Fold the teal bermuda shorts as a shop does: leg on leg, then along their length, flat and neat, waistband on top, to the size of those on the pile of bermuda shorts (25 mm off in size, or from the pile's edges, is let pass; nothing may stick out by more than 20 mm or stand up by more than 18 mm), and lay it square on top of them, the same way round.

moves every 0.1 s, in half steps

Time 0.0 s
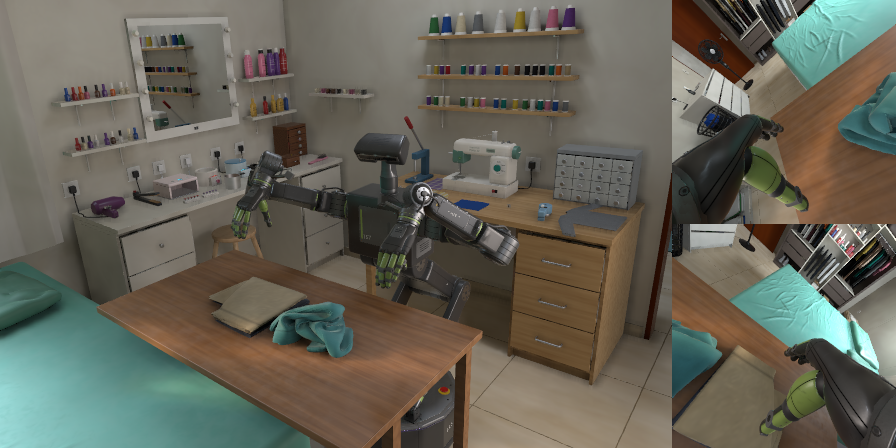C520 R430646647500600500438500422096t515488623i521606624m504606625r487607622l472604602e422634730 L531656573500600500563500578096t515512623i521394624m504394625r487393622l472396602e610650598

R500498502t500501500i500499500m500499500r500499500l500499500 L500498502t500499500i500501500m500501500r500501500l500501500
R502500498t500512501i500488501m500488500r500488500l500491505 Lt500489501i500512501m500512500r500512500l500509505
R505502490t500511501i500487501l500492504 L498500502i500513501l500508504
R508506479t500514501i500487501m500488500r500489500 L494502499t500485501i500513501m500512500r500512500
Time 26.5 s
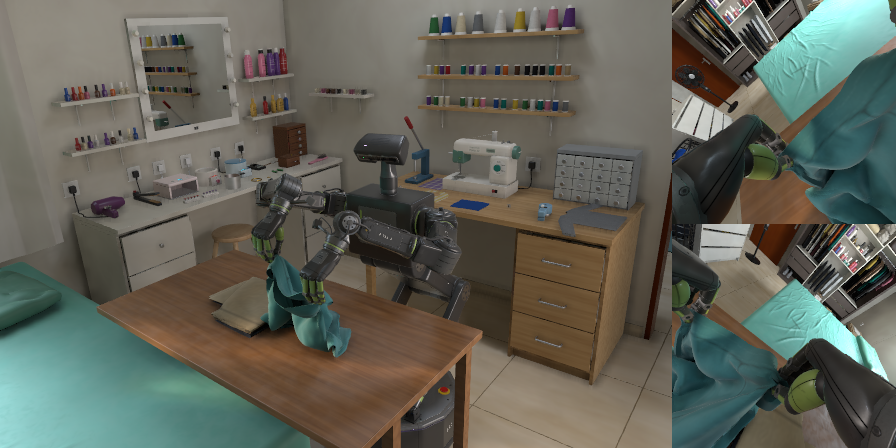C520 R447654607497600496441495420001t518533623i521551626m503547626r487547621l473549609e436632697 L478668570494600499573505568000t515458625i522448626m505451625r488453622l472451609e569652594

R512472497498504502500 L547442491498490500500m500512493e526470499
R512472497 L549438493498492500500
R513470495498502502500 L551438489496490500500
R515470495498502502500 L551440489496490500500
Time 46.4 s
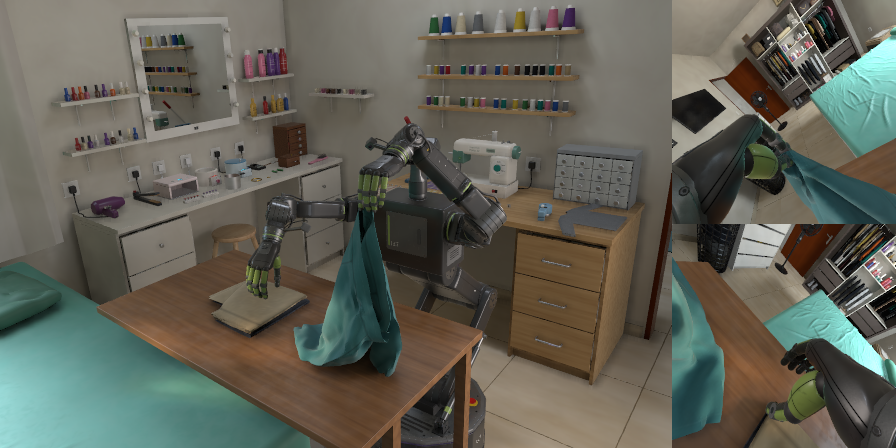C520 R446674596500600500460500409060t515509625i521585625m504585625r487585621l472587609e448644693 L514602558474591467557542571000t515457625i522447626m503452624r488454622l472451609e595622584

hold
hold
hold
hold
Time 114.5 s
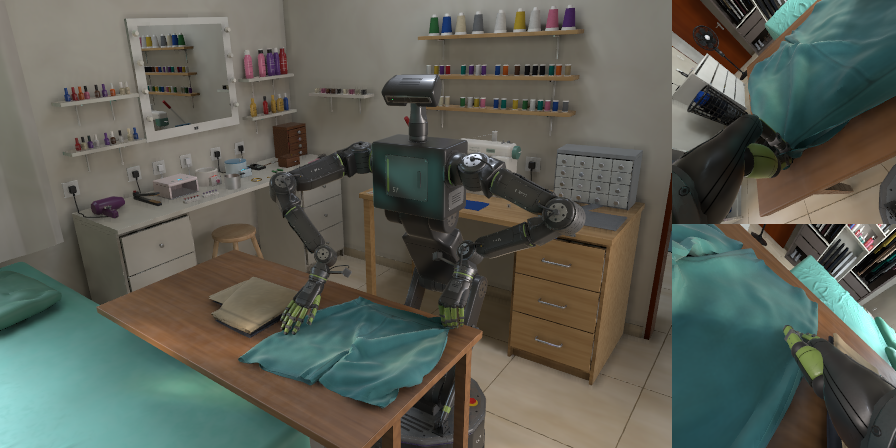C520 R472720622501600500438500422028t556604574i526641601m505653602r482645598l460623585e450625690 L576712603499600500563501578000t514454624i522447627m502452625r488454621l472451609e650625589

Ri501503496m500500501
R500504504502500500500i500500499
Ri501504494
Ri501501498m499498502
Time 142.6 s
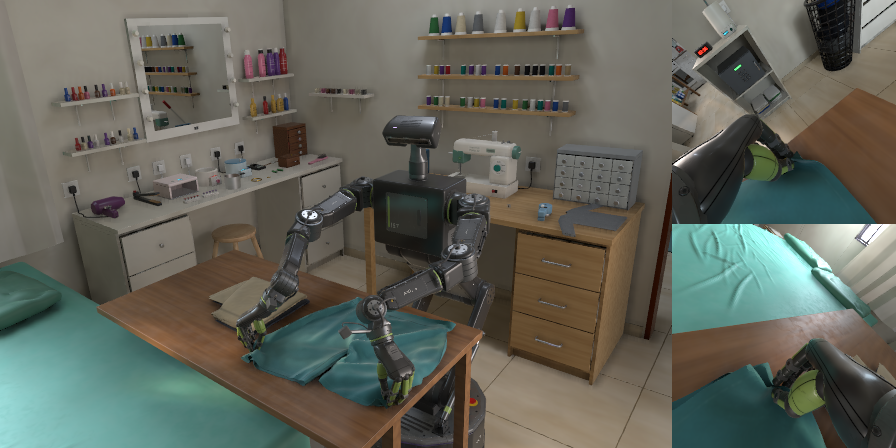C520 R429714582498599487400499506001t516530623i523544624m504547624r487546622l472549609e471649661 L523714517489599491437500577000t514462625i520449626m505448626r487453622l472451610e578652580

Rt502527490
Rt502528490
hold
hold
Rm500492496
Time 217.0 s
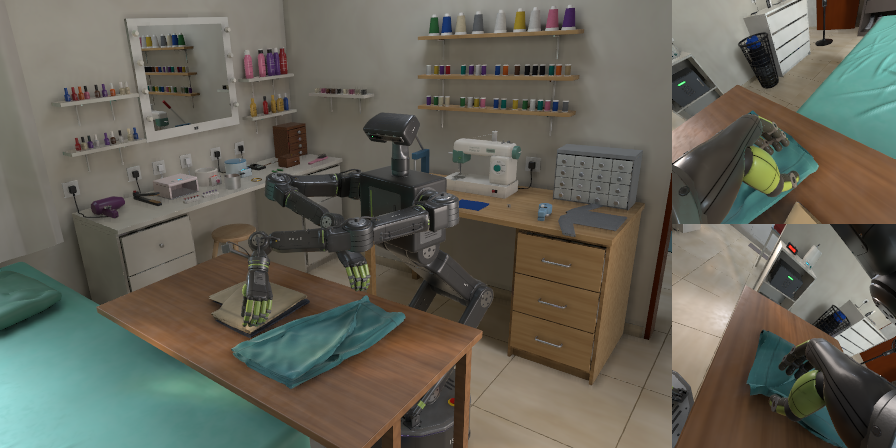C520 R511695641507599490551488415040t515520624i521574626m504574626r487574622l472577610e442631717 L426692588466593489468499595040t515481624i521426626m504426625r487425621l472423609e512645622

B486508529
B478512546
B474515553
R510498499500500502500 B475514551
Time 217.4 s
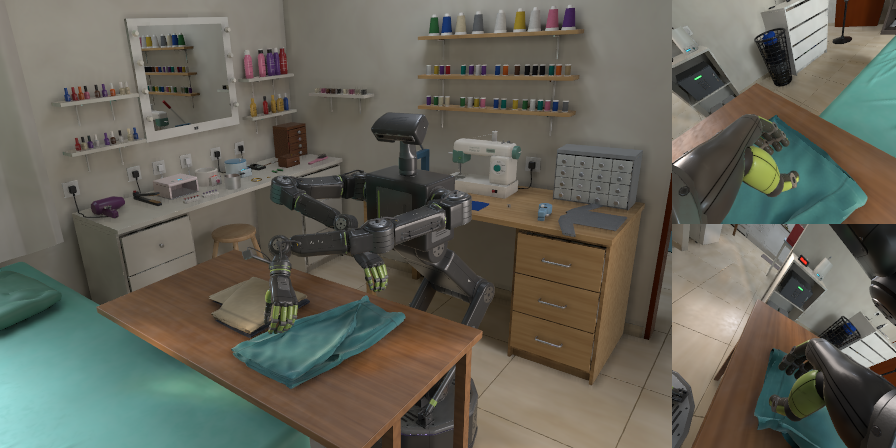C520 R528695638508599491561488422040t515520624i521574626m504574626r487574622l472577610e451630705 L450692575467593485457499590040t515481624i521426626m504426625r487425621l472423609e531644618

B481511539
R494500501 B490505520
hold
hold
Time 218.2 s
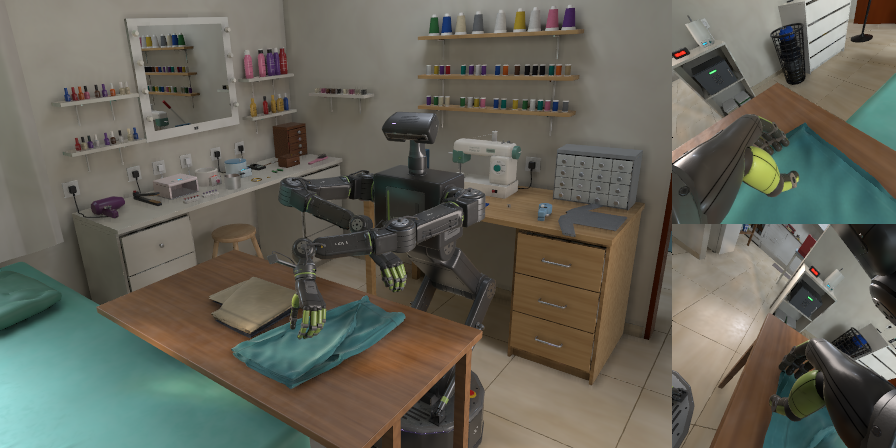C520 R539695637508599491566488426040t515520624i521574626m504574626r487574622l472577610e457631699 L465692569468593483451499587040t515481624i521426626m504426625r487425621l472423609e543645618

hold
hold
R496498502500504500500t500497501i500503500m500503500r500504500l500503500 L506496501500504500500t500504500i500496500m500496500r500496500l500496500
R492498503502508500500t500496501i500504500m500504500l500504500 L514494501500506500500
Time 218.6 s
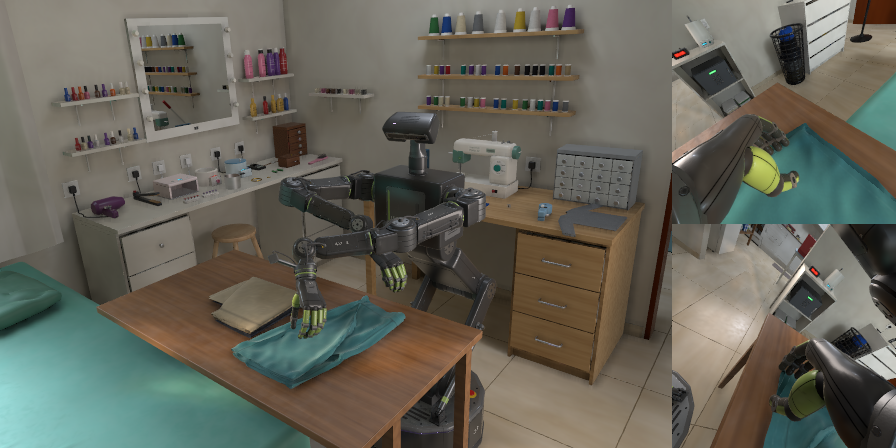C520 R539695637508599491566488426041t515519624i521575626m504575626r487575622l472577610e457631699 L465692569468593483452499587041t515481624i521425626m504425625r487425621l472422609e544645617

R485498505502512498500t500496500 L524490498500510498500
R478498504504516498500 L530488501500516498500
R467498505506522497500 L540486502500522498500
R461498506506528497500 L546484505502528496500
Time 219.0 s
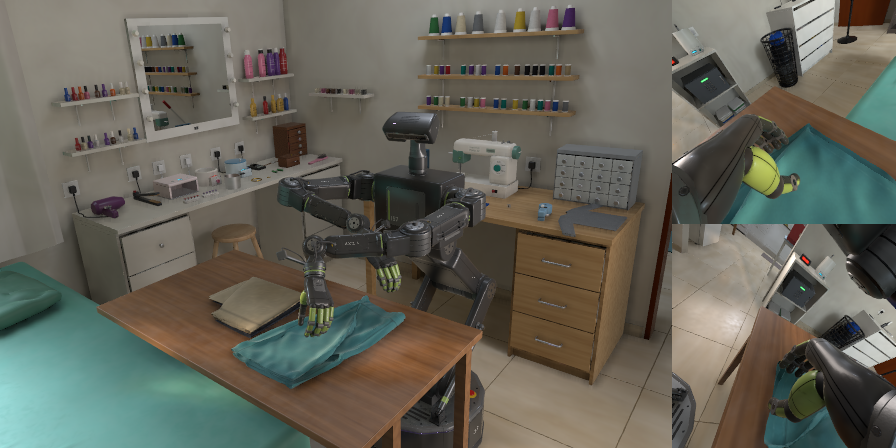C520 R534695638509599493556489418048t515515624i521578626m504578626r487578622l472581610e455632703 L471690569468594487462500592047t515484624i521422626m504422625r487422621l472419609e554644606

R459500508506530497500 L550484505503530494500
R459498508506532497500 L553486509500532496500
R461498506508532497500 L555488512500532496500
R467498505508532497500 L553490513503532494500e568492465
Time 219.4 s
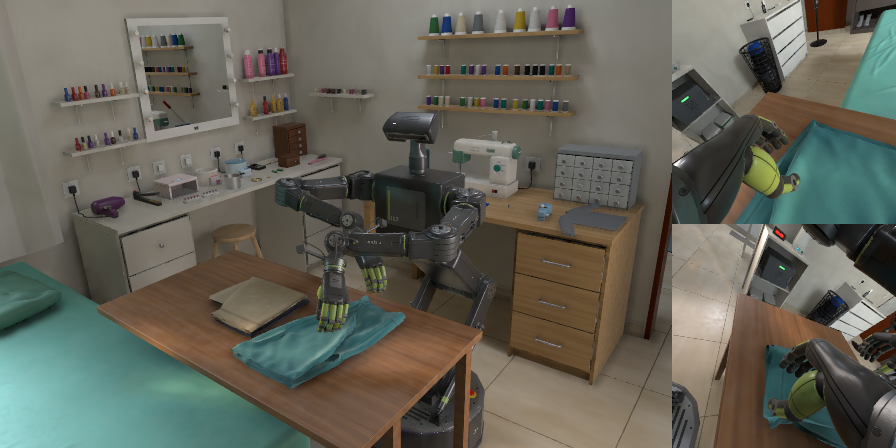C520 R525695639510599496535493407048t515515624i521578626m504578626r487578622l472581610e451633709 L482688571469595495483500599048t515484624i521422626m504422625r487422621l472419609e571644595

R472498503508532497500 L553492517503532494500e569490469
R474498503506532497500 L552492519500530496500
R478500502509532495500 L552496521503530494500
R484496498506532497500 L550492523502532496500
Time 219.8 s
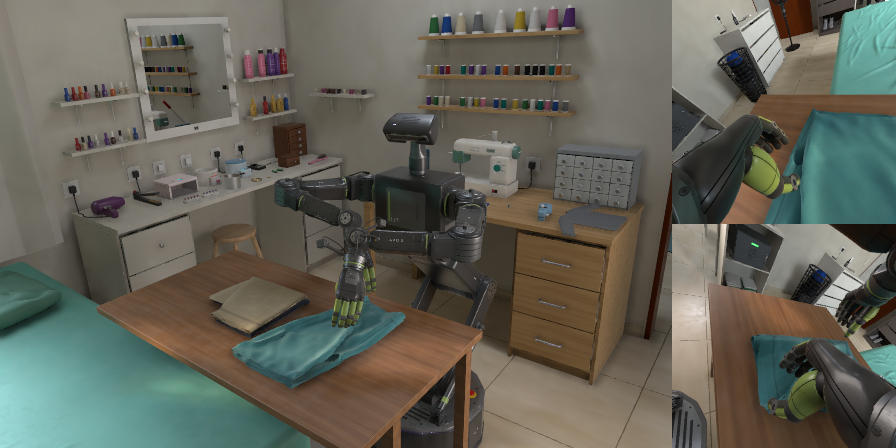C520 R519695639513599499512498401048t515515624i521578626m504578626r487578622l472581610e450635711 L494687575473596503506499600048t515484624i521422626m504422625r487422621l472419609e585642590

R488500497504528496500 L550498527500534496500
R492500497502522496500 L551500529500534496500
R494500499502518496500 L555502532500534496500e571498491
R496502500502518496500 L557506536500534496500e569498495
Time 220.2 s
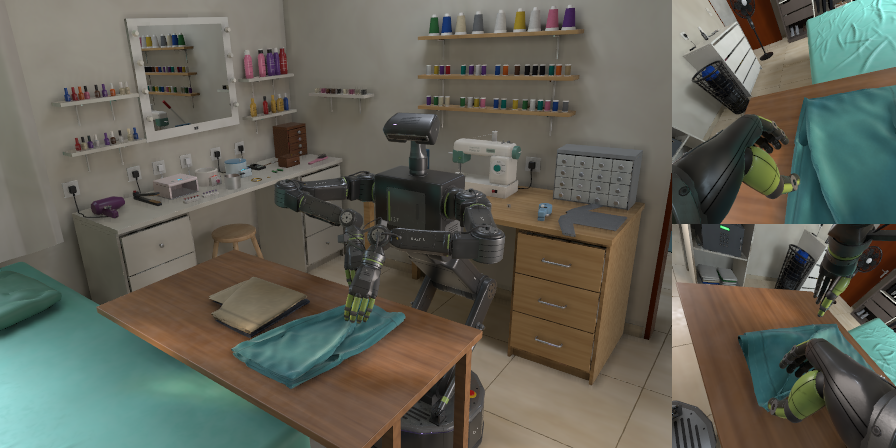C520 R517696638516599500494501400048t515515624i521578626m504578626r487578622l472581610e451636711 L505687581477597509531498595048t515484624i521422626m504422625r487422621l472419609e600642587

R494504499502518496500 L557508538500534496500e571498497
R494506499502518496500 L558510540500534496500
R494504499502518498500 L556510542500534498500
R496502498500518498500 L554510544500536498500
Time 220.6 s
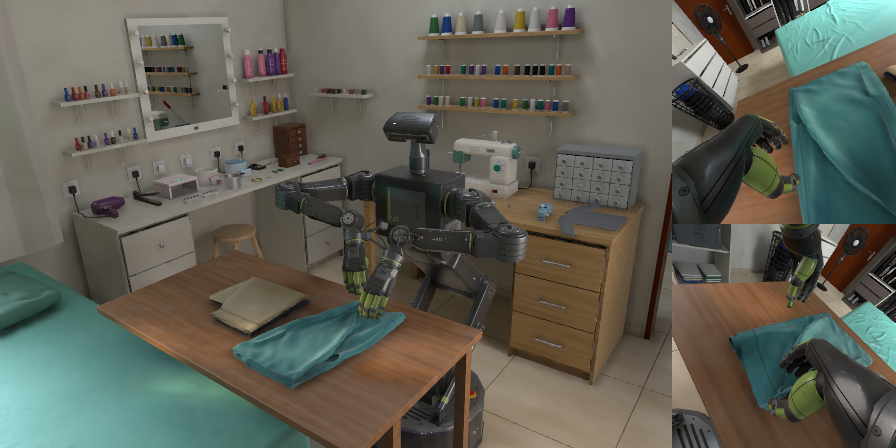C520 R516697638518598499482503402048t515515624i521578626m504578626r487578622l472581610e451637709 L516689589482597514551497586048t515484624i521422626m504422625r487422621l472419609e615643587

R498504500500518496500 L550512543500536496500
R496506500502518496500 L546512543500534496500
R496506500502516496500 L540514544502532498500
R498506500500516498500 L534514544502528498500
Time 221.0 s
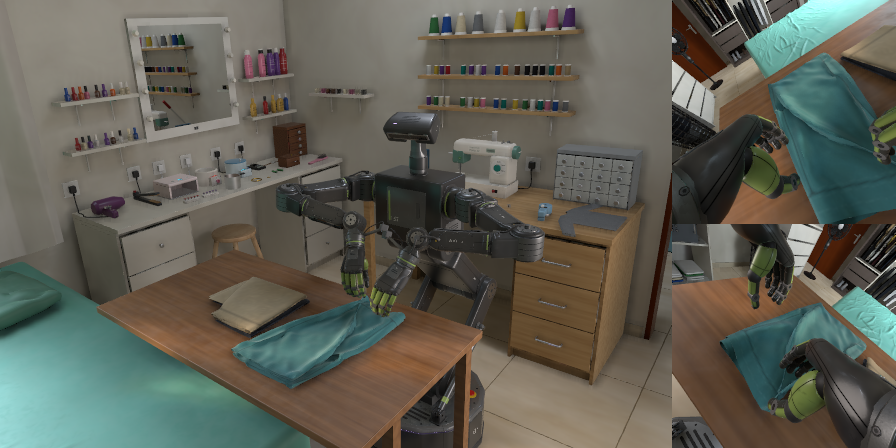C520 R515698637521598498468505405048t515515624i521578626m504578626r487578622l472581610e452639708 L527693599489598518573496568048t515484624i521422626m504422625r487422621l472419609e627644590

R498506500500514500500 L530516541500524498500
R498506500500512500500 L528520541500522498500
R498508500500512500500 L526524537500520500500e525500509
R500508500500510500500 L523524534500518500500
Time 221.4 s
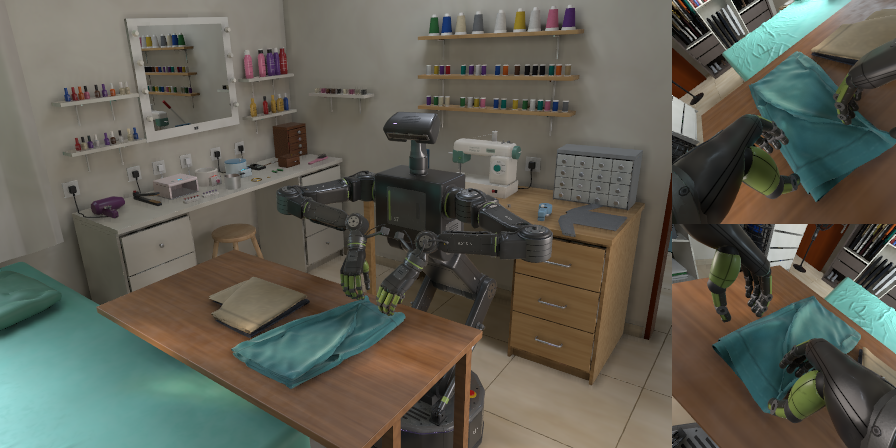C520 R515700637521598496459505409048t515515624i521578626m504578626r487578622l472581610e453641706 L534697608493598520584495555048t515484624i521422626m504422625r487422621l472419609e633645592

R500506500500508500500 L517520530500516500500
R500504500500508500500 L512516525500514500500
R500502500 L506510519500510500500
R500502502498504500500 L503506512
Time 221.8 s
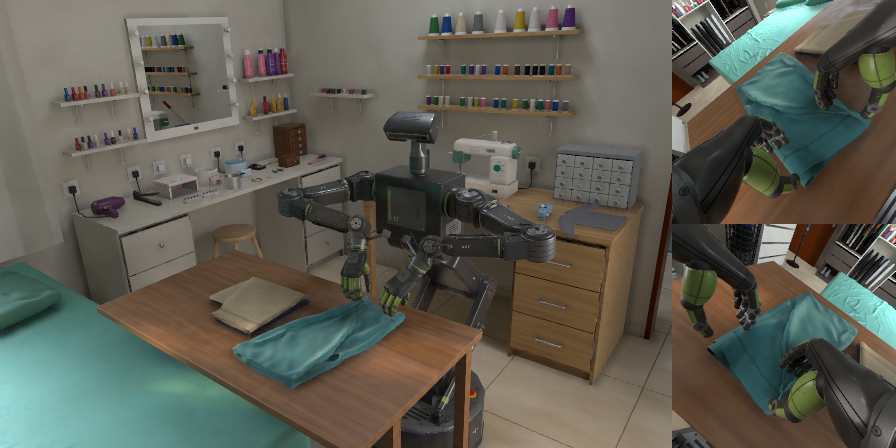C520 R515701636521598495454505412048t515515624i521578626m504578626r487578622l472581610e453642704 L537701613495598521589495546048t515484624i521422626m504422625r487422621l472419609e635646593

L501502508500502500500
R500498502500500500500 L502500504
hold
hold
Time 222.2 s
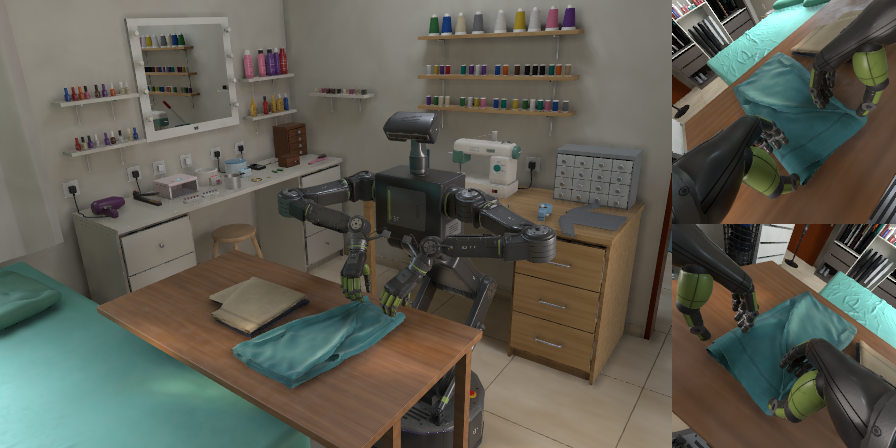C520 R515702636521598495453505412048t515515624i521578626m504578626r487578622l472581610e453642704 L537702613495598521589495545048t515484624i521422626m504422625r487422621l472419609e635646593

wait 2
R500498504 L498498504
L496498504
R498498504
hold
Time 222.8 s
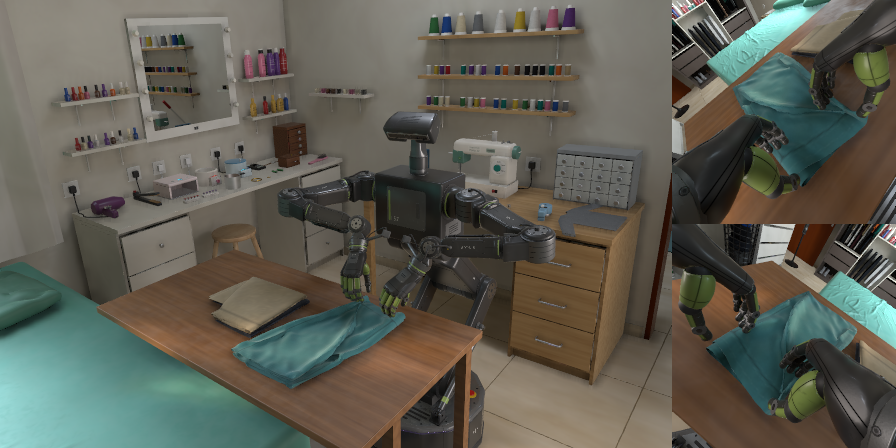C520 R515702636521598495453505412048t515515624i521578626m504578626r487578622l472581610e453642704 L536702614495598521589495545048t515484624i521422626m504422625r487422621l472419609e635646593

hold
hold
R500502502 L500502502498500500500
R500506502498500502500 L500506504
R500512502498500504500 L500512504498500502500
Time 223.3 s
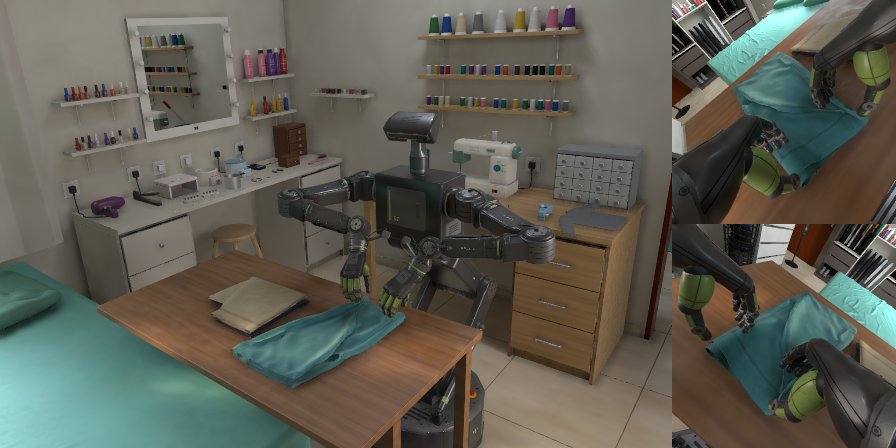C520 R514702636520598494453505412048t515515624i521578626m504578626r487578622l472581610e453643704 L536703614495598521589495545048t515484624i521422626m504422625r487422621l472419609e635647592

R502518504496502504500 L498516502496498504500
R500522502496502504500 L498522502495498506500
R500524502495502506500 L498524504495500506500
R498522502495502506500 L500522504494498503500
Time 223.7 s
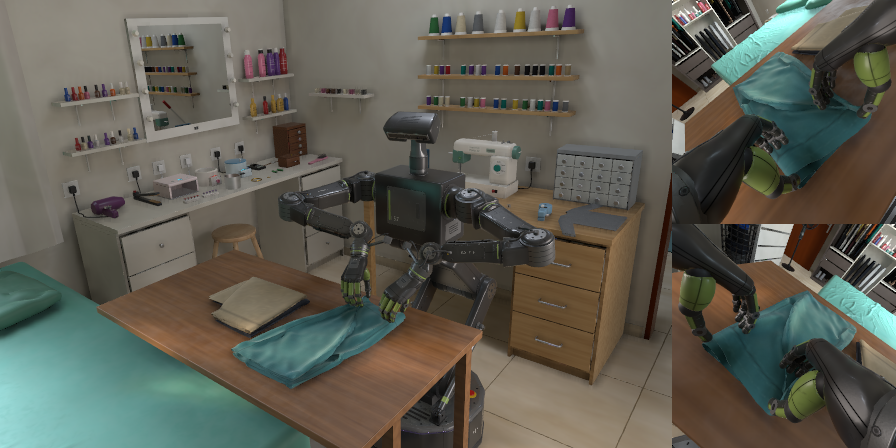C520 R514707636517598491452500412048t515515624i521578626m504578626r487578622l472581610e454646703 L536707614491598518589500546048t515484624i521422626m504422625r487422621l472419609e635649593

R500524502495500506500 L500522504494498503500
R500522502496500504500 L498522504495498506500
R500520502496502504500 L498520502495500506500
R502514502 L500514502
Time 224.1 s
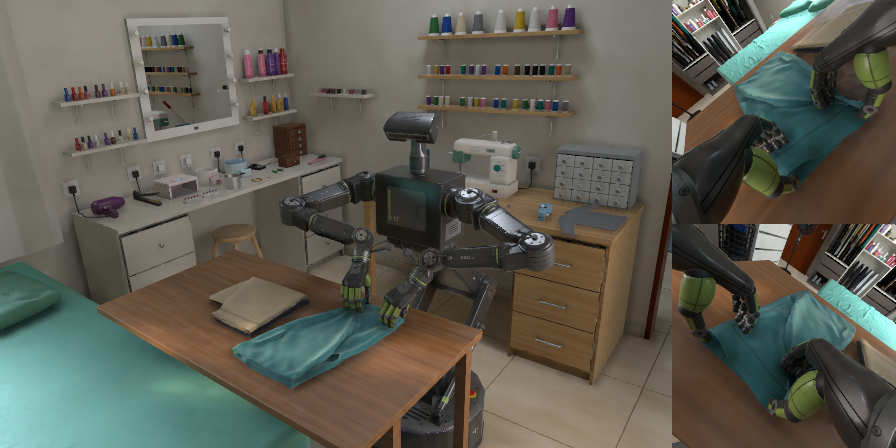C520 R514712636514598488451496413048t515515624i521578626m504578626r487578622l472581610e455650702 L535712614488598514588504546048t515485624i521422626m504422625r487422621l472419609e635652593

R500508502498500502500r500501500 L500508502498500502500
R500506504 L500504502
hold
hold
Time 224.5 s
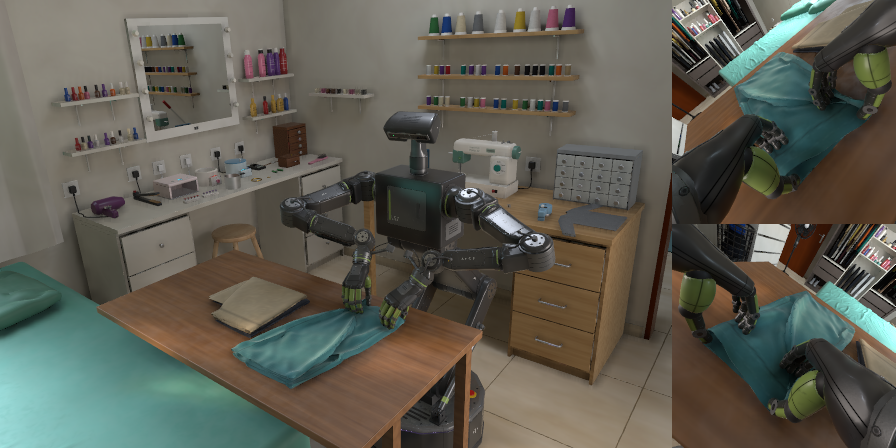C520 R514713636513598487451494413048t515515624i521578626m504578625r487578621l472581610e455651702 L535713614487598513588506546047t515485624i521422626m504422625r487422621l472419609e635653593

Lm500499501
Rt500505500i500494500m500496500r500495500l501497500 Lt500494500i500505500m500504501r500505500l500505500
hold
Ri500494500m500495500r500495500l500497500 Lt500495500i500505500m500505500l500505500
Rt500504500i500494500r500495500l500497500 Lt500496500i500506500m500506500r500505500l500505500
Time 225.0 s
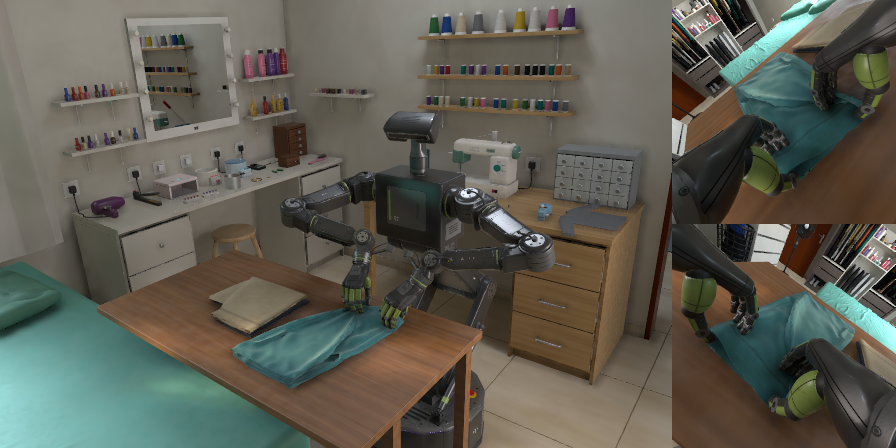C520 R514713635513598486451494413041t515518624i521573626m504576625r487574622l473578610e455651702 L535713614487598513588506546040t515481624i521427626m504425626r487426621l472424609e635653593

Rt500504500i500494500m500496500r500495500 Lt500496500r500505500l500505500
Rt500504500i500493499m500496500r500495500l500497500 Li500506500m500506500l500505500
Rt500505500i500493500m500496501r500495500l500497500 Lt500495500i500506500m500506500r500505500l501505500
Rt500505500i500494500m500496501r500495500l500497500 Lt500495500i500506500m500506500r500505500l501505500
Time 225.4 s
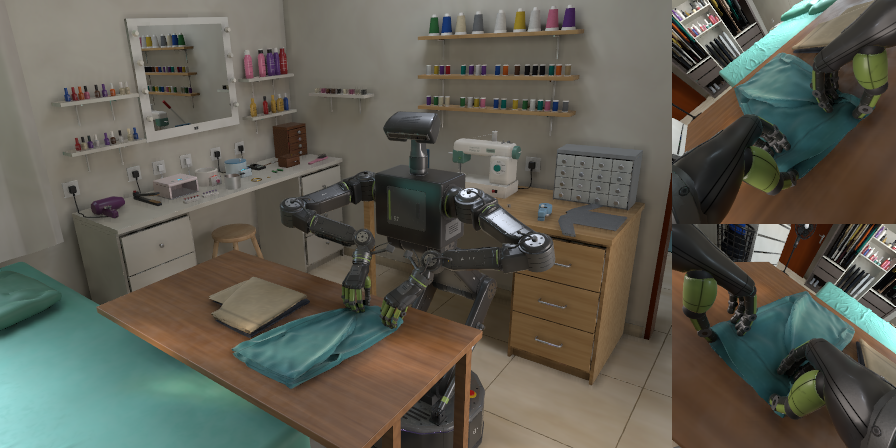C520 R514713635513598486451494413032t515522625i521564626m504573625r487568622l472574610e455651702 L535713614487598513588506546031t515478625i521434626m504429626r487432621l472431609e635653593

Rt500506500i500495500m500495500r500495500l500496500 Lt500495500i500506500m500506500r500505500l500505500
Rt500506500i500493500m500494500r500495500l500496500 Lt500494500i500506500m500501499r500505500l500505500
Rt500506500i500494500r500494500l500496500 Lt499494500i500506500r500505500l500505500
Rt500507500i500493500m500495500r500494500l500495500 Lt499494499i500507499r500505500l500505500
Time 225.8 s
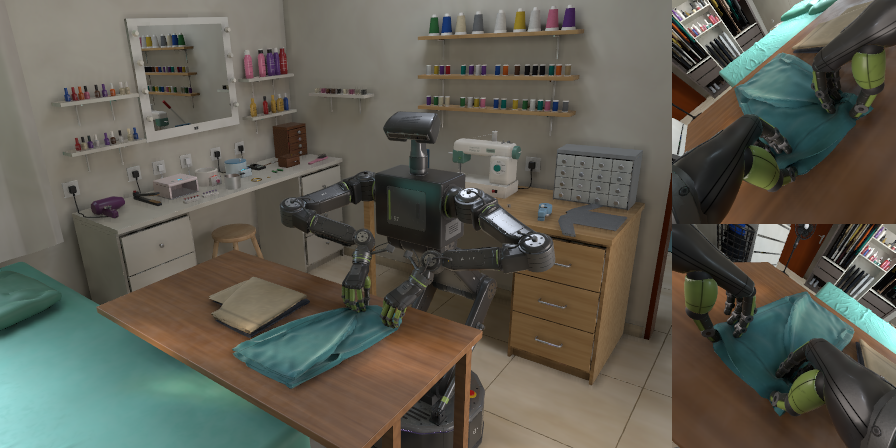C520 R514713635512598486451494413023t515526625i521559626m505569626r487563622l472569610e455651702 L535713614487598513588506546023t515473625i521441626m504430625r487438622l472437609e635653593

Rt500507499i500492499m500495500r500494500l500495500 Lt499493500i500507500r500505500l500505500
Rt500508499i500491499m499495500r500493499l500494500 Li500507499r500505500l500505500
Rt499504499i500491498m499495500r500493499l500494500 Lt500494499i500507499r500506500l500505500
Ri500496499m500494500r500493499l500494500 Lt500491499i500508498r500506499l500505500
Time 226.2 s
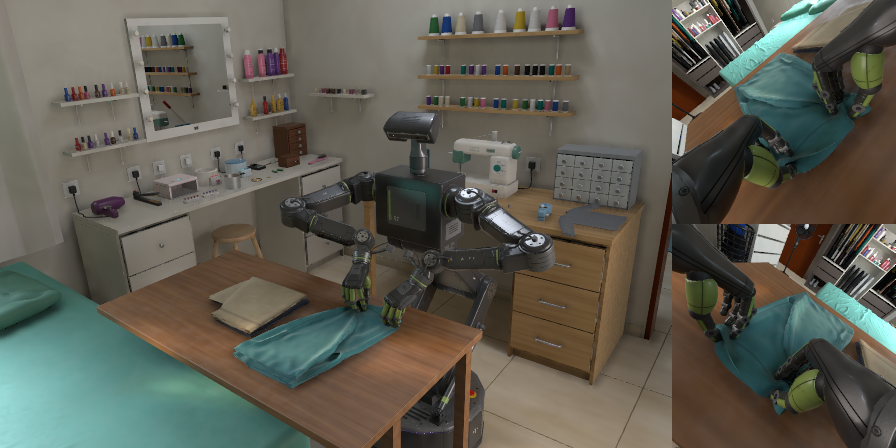C520 R514713635513598486451494413017t516527625i522554627m504564626r487558622l472562610e455651702 L535713614487598513588506546016t516470625i521447626m504431625r487442622l472444609e635653593

Rm500494500r500493499l500494499 Lt499496499r500507499l500505500
Ri499498499m500494500r501493499l500493499 Li499504499r501503499l500503500
Rt499505499i499495499m500499500l501493500 Lt500486495i499507497m500503499r501503499l500498500
Rt500516496i499490496m500497498 Lt502475491i498513495m500506499
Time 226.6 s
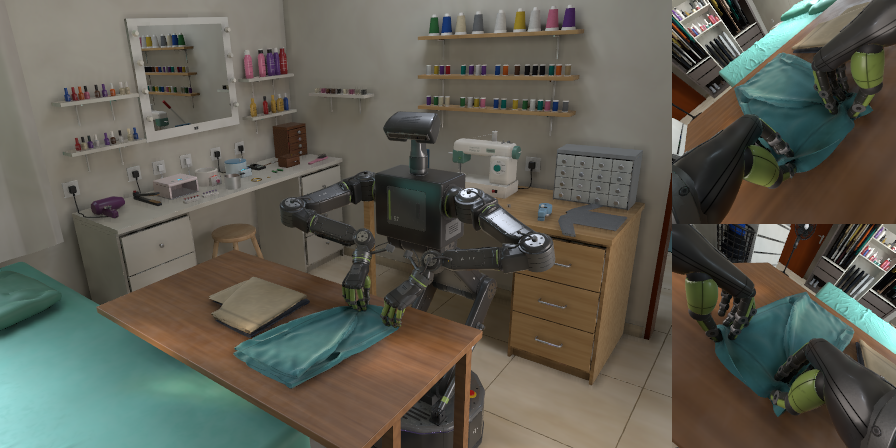C520 R514713635513598486451494413016t516527625i521554626m504561626r487553622l472554609e455651702 L535713614487598513589506546011t516467624i521449626m504433624r487444622l472446609e635653593

Rt502527491i499484494m500494497 Lt503469487i498516493m500508498
Rt503533488i498481492m500492497 Lt502472488
Lt502473488i497518492
Rr500497499l500499500 Lt502475489r500503500l500501500
Rt502527489i497481492m501494498r500496500l500498500 Lm500501500
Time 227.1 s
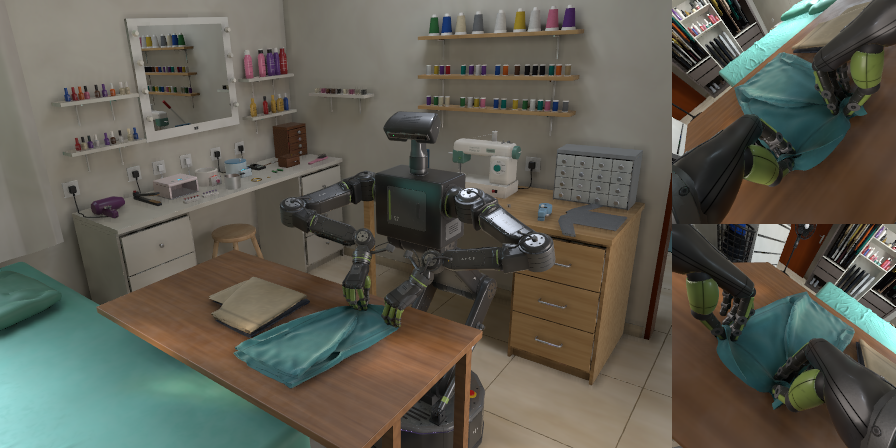C520 R514713635513598486452494413005t517535624i522552626m504558624r488552622l473552610e455651702 L535713614487598513588506546002t517461623i525448626m504439623r488445622l472444609e635653593

Rt502527488m501493497r500495500l500497500 Lt502475489m500502500l500502500
Rt502528488i497480491 L500504502i494519492r500503499
Rm500493498r501494497
Rr501494497 Lt502474489i494521491m500503499r500503499l501502500
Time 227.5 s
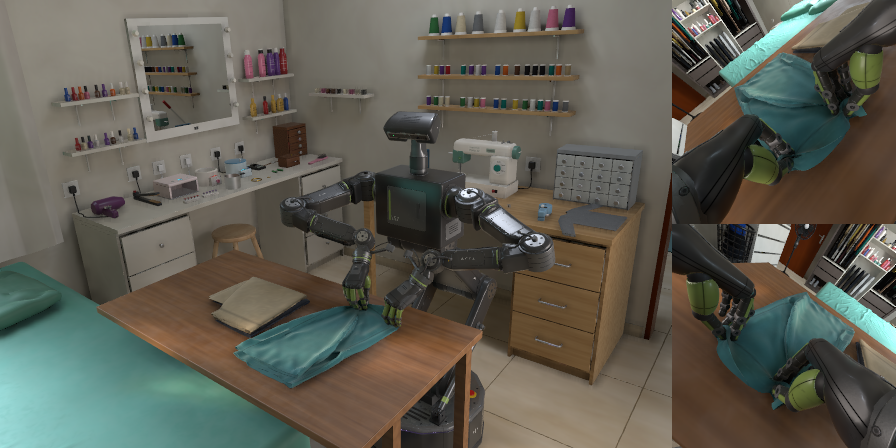C520 R514712635513598486452494413004t517534624i522550626m504556624r487550623l473549610e455651702 L535713614487598513588506546002t515460623i523447626m504440623r487447622l472446609e635653593

Rt502529488
Rm500493497 Lr500502500
Rt502530487 Lt503473488m500503499r500503500l500501500
hold
Ll500501500
hold
Lm500504499
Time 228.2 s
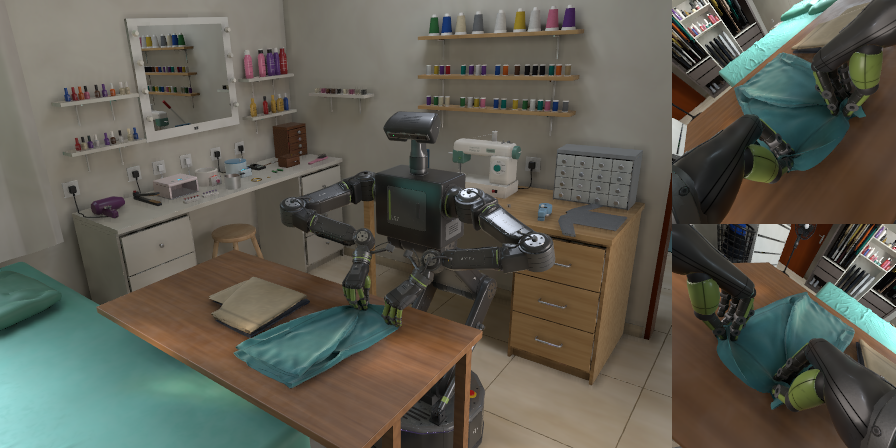C520 R514712635513598486452494413003t517534624i522551626m504555624r487547621l473549610e455651702 L535713614487598513588506546000t515460624i523448626m504441624r487450622l473449609e635653593

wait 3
R500504504502500500500 L500502500
R498500504e500492498 L500496498
R498492502500500502500e500488496 L498488498498498500500
R496484502 L496482498
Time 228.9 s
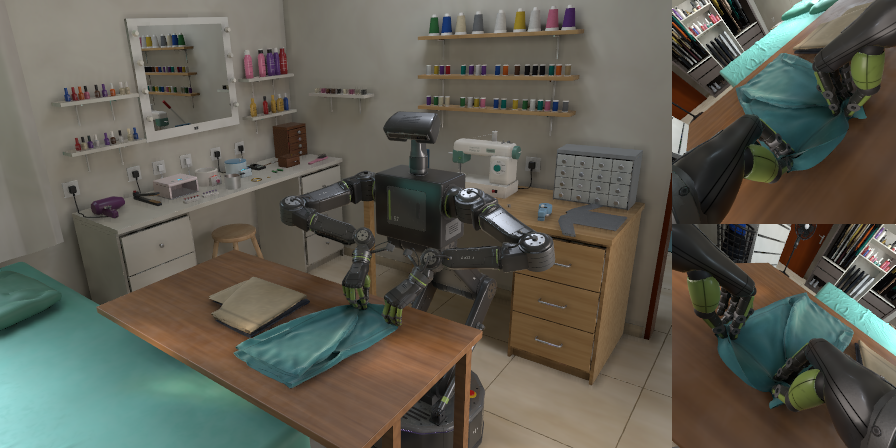C520 R514711635512598487452494413003t517535624i522550626m504554624r487546621l473549610e455649702 L535711613487598512588506547000t514459624i523448626m504441624r487450622l473449609e635653593

R496474500498500502500r501497499 L496474498498500502500
R494468499498502502500 L496468498498502504500
R496466500498500504500 L496466500496500504500
R496468498496500504500 L496466500
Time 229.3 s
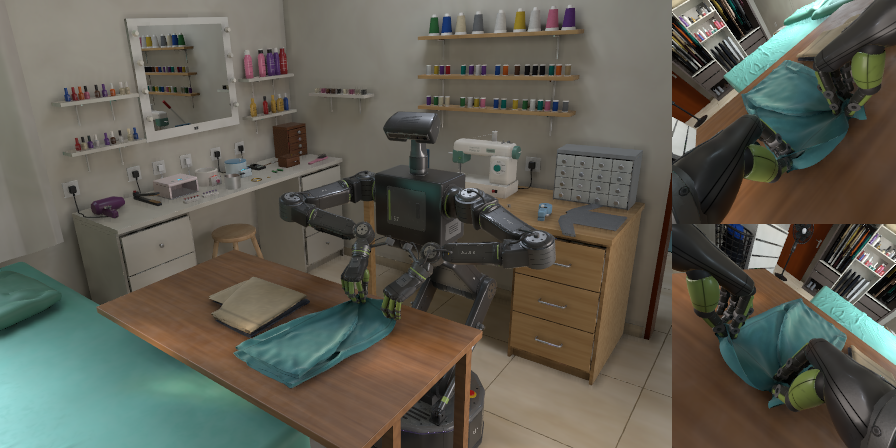C520 R513705634510598485452491413002t517535624i522551626m504554624r488545621l473549610e455646702 L534705613485598510588509547000t514458623i523448626m504441624r487450622l473449609e635651593

R496468498 L494468497498500502500
R494468497498500502500 L494468497498500504500
R494470499498500504500 L496472500
R496474500 L498476500498500502500
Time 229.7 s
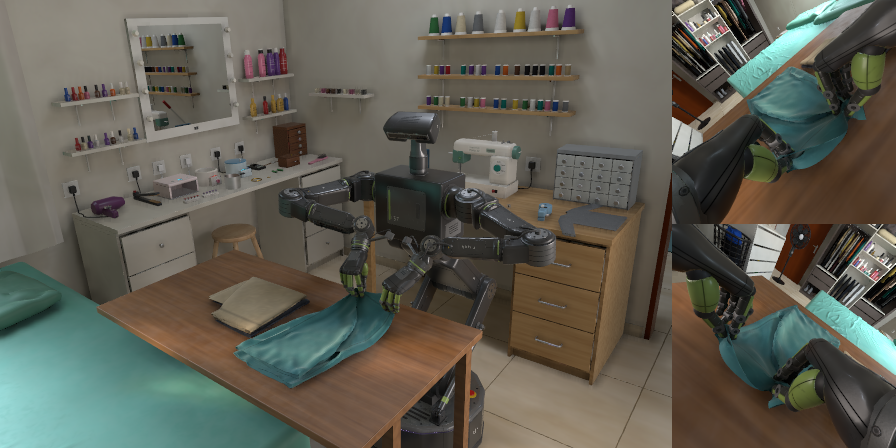C520 R512699633508598483452489413002t517535624i522551626m504554624r488545621l473549610e454642702 L533700612483598509588511547000t514458623i523448626m504441624r487450622l473449609e636649593

R498482500 L498480500
R498488500 L498486500
R498492502498500500500
hold
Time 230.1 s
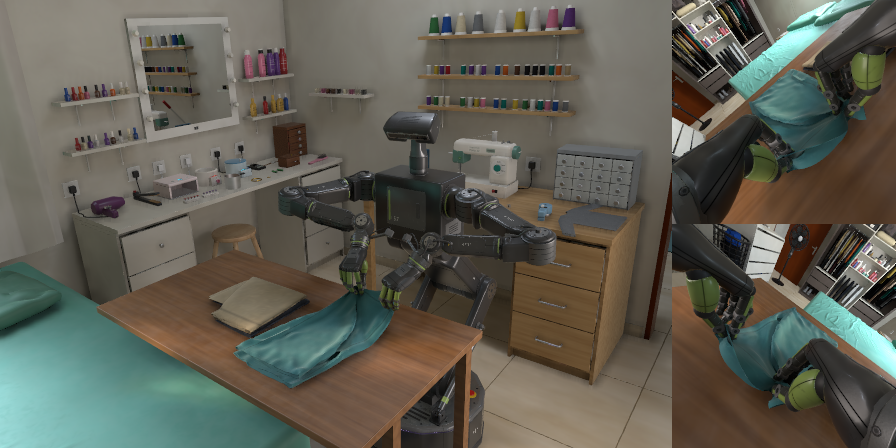C520 R511697633508598482452488413002t517535624i522551626m504554624r488545621l473549610e454640702 L533697611483598509588511547000t514458623i523448626m504441624r487451622l473449609e636648593

hold
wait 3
R498492502 L498492502498502502500
R496486500500500502500 L496484500e500486498
R492476495498500502500 L492474495e492484497
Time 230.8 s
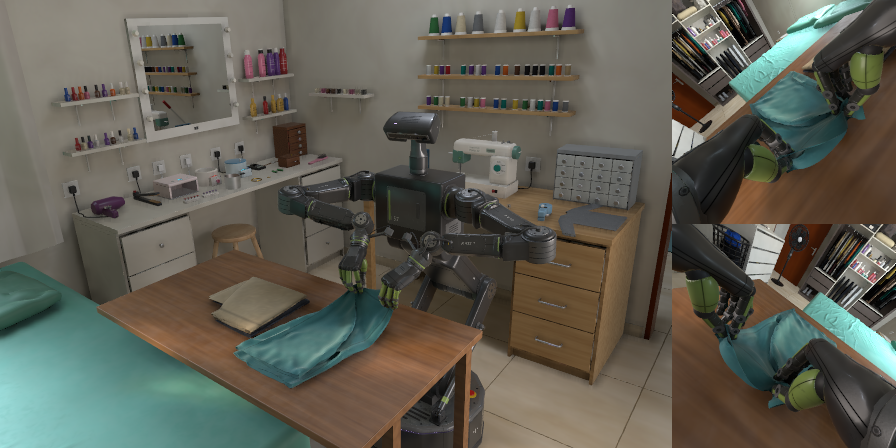C520 R511696632507598482452488413002t517535624i522551626m504554624r488545621l473549610e454639703 L532696611482598508588513546000t514458623i523448626m504441624r487451622l473449609e635647593

R491468493496500502500 L489466491496500502500
R485458490496502502500 L487456489
R483448486496502504500 L483446486496500502500
R481444484496500504500 L481442486496502504500
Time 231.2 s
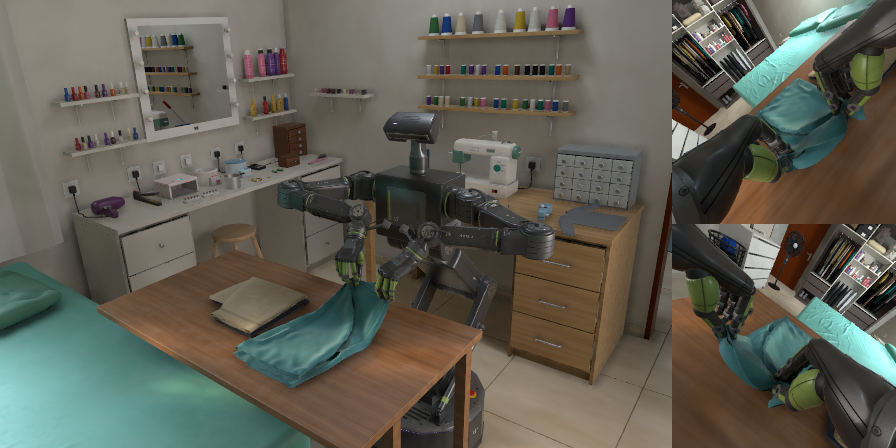C520 R508686629505598479451484414002t517535624i522551626m504554624r488545621l473549610e454634704 L529686607481598505588515545000t514458623i523448626m504441624r487451622l473449609e634644592

R480442484494500503500 L480440484494502503500
R480440484494502501500 L478438484494502503500
R478440484494502501500 L478436484494500503500
R478440484494500503500 L480438482494500503500
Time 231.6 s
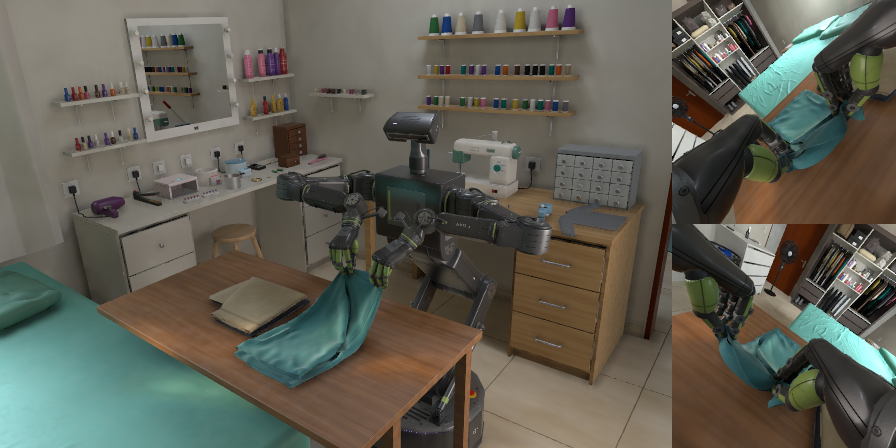C520 R503674625504597475451480415002t517535624i522551626m504554624r488545621l473549610e453628706 L524674603478598501588519544000t514458623i523448626m504441624r487451622l473449609e630640591

R478440484494500503500 L478438482494502503500e482470496
R480440484494502503500 L478436484494502501500e476470496
R478440484494502501500 L476436483494502501500e474474495
R478440484494502501500 L476438481494502501500
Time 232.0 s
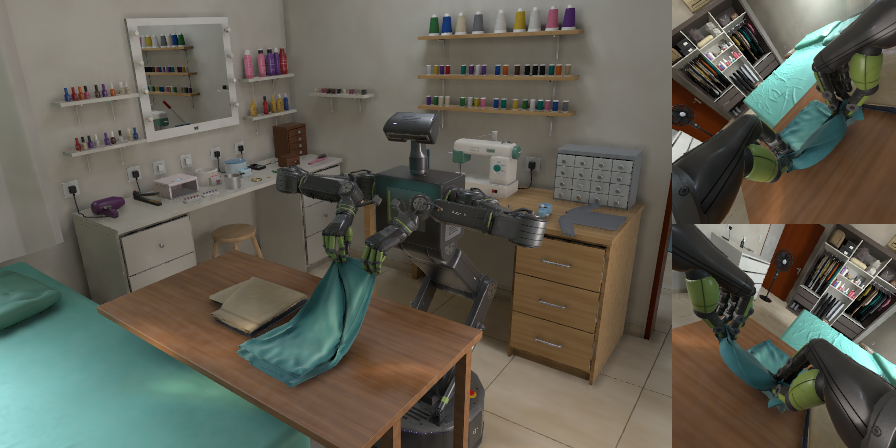C520 R498662620502596471451476417002t517535624i522551626m504554624r488544621l473549610e454623709 L519661598477597497588522542000t514458623i523448626m504441624r487451622l473449609e625634590

R476440481494504501500 L476436481494504503500
R476440481494504503500 L476436481494504503500
R476440481494502501500 L474434479494502501500
R476440483492502501500 L474434479494502501500
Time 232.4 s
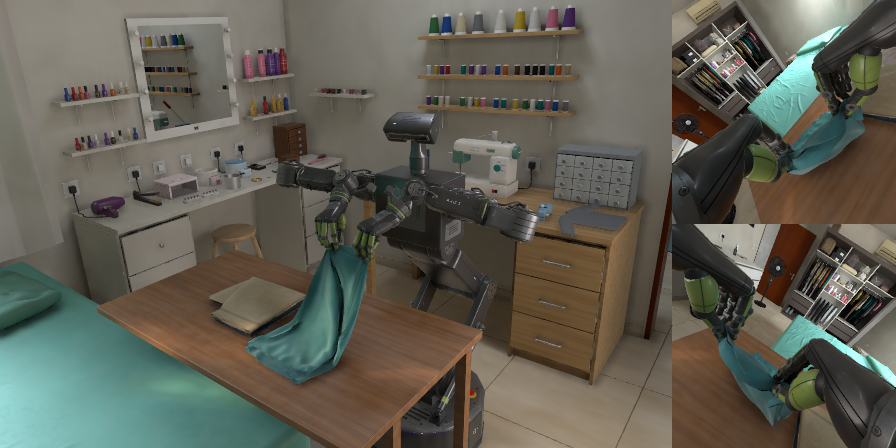C520 R493650615500594467449472419002t517535624i522551626m504554624r488544621l473549610e454618710 L513648593476597494589525539000t514458623i523448626m504441624r487451622l473449609e620629589

R474440483492502501500e505476507 L474434481492502501500
R474438483494504503500 L474436481492502501500
R476438483494504503500 L474436481494504503500
R478440482494502501500 L476436481494504503500
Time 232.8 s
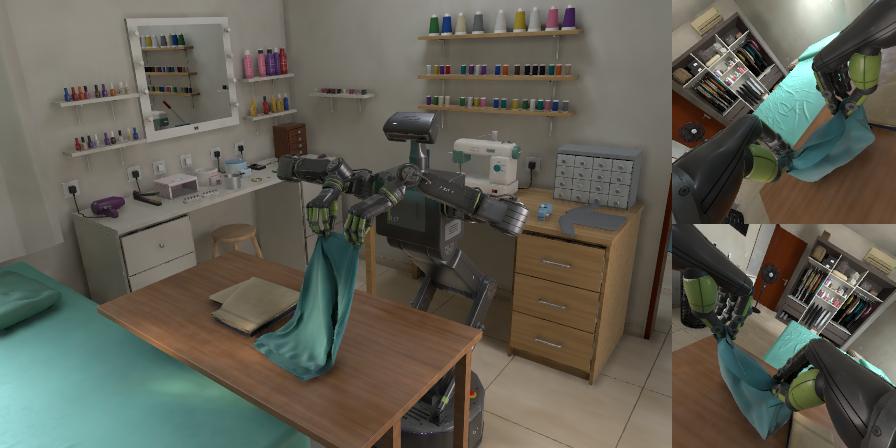C520 R487637611498593462448467421002t517535624i522551626m504554624r488544621l473549610e456613710 L507634588474596490589528536000t514458623i523448626m504441624r487451622l473449609e613624589

R478440482492502501500 L476434481492502501500e467466507
R478440484492502501500 L476436483492502501500
R475440485494502501500 L476434483494502501500
R477440486494502501500 L476436483494502501500
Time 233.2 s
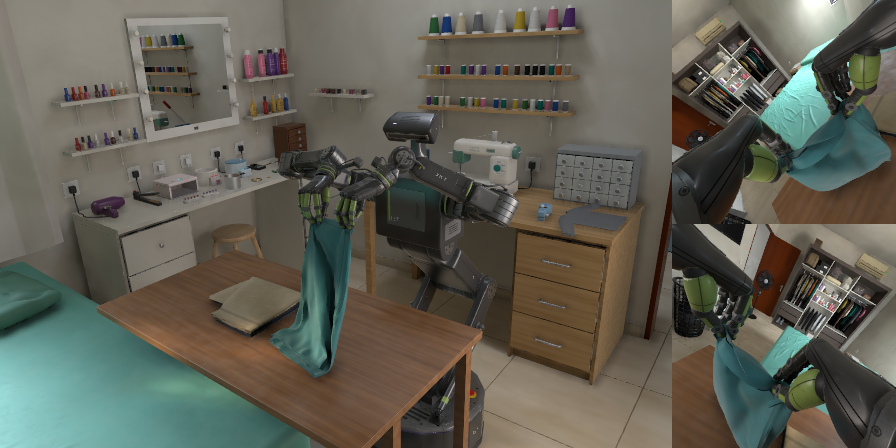C520 R482625606497591458447463424002t517535624i522551626m504554624r488544621l473549610e458610710 L502621583474595486590529533000t514458623i523448626m504441624r487451622l473449609e606617591

R477440486492502501500 L478434484494502501500
R479442486492502501500 L477436486494502501500
R479440486494502501500 L477434486492502501500
R479440486494502501500 L479436486492502501500
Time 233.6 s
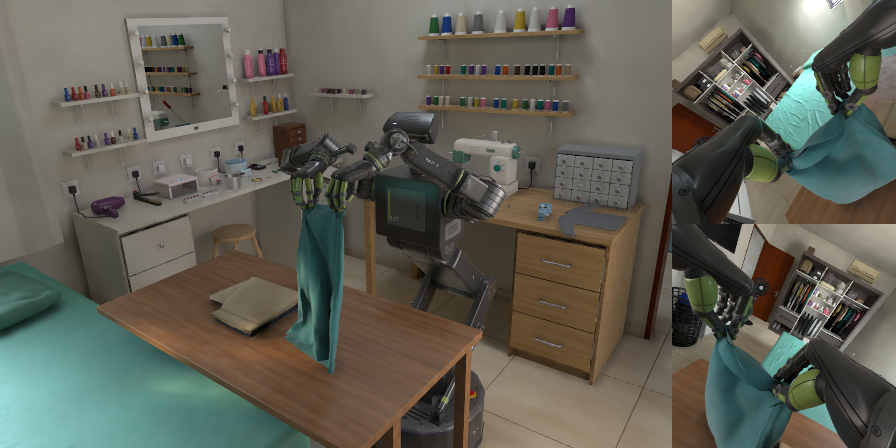C520 R478612602496589454446459426002t517535624i522551626m504554624r488544621l473549610e460606708 L497608579473595481590531530000t514458623i523448626m504441624r487451622l473449609e597611593

R479440486492502501500 L479434486492502503500e464462522
R479442488492502501500 L479438488494502501500
R481446490494502501500 L481442490494502501500
R485454490494502499500 L485450490494500501500
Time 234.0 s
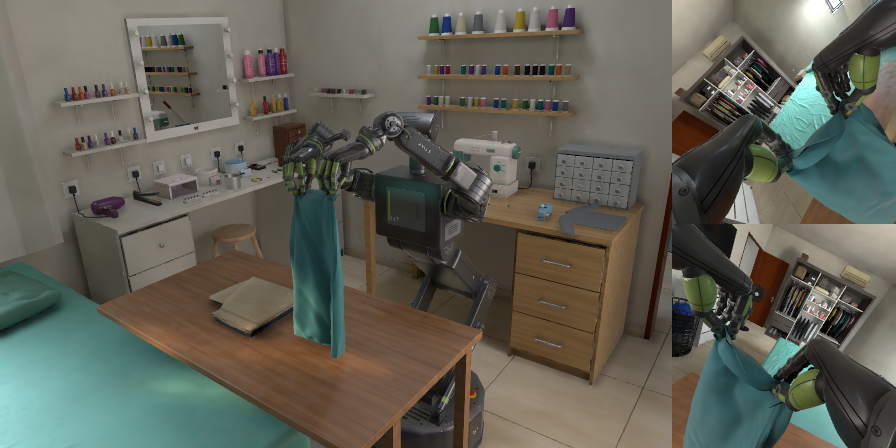C520 R473601599495587450445456429002t517535624i522551626m504554624r488544621l473549610e463603706 L492595575473594478590533528000t514458623i523448626m504441624r487451622l473449609e589604598

R489462493 L489460493494500501500
R492472495496500502500 L492470495
R496482498 L496480498
R498490502 L498488500
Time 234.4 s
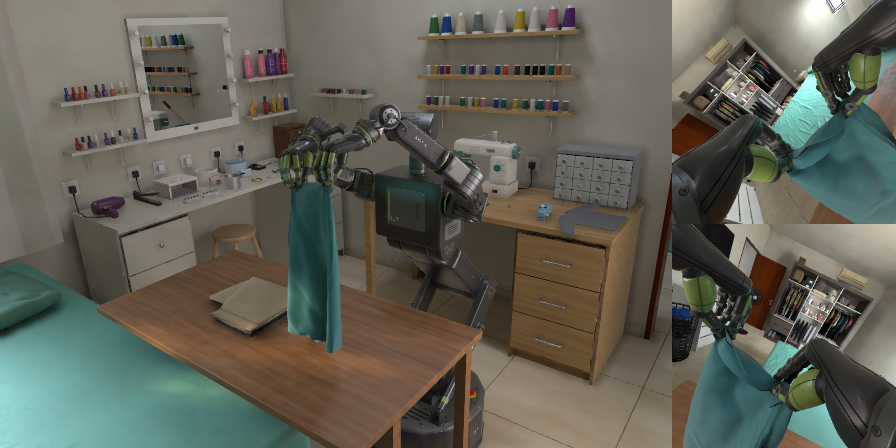C520 R472596597495585448445454430002t517535624i522551626m504554624r488544621l473549610e465601705 L490590574472593476590534527000t514458623i523448626m504441624r487451622l473449609e585600602

L500494504
L502496504
hold
hold
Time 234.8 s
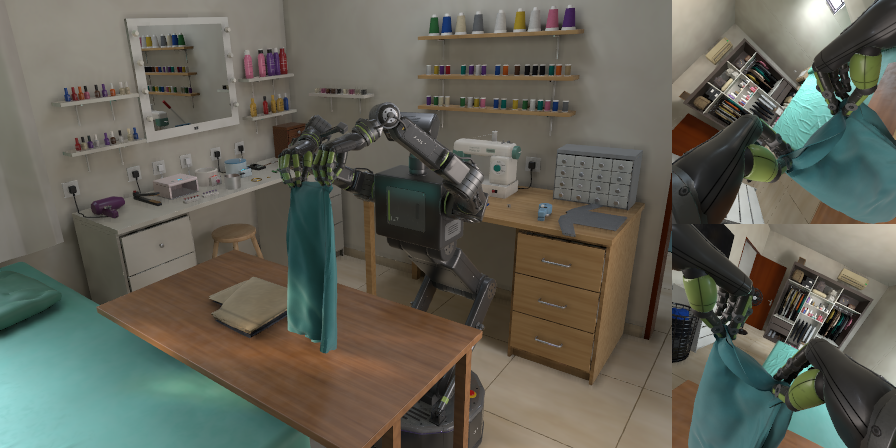C520 R472596597495585448445454430002t517535624i522551626m504554624r488544621l473549610e465601705 L490590574472593476590534527000t514458623i523448626m504441624r487451622l473449609e584600602

hold
hold
L504496502
hold
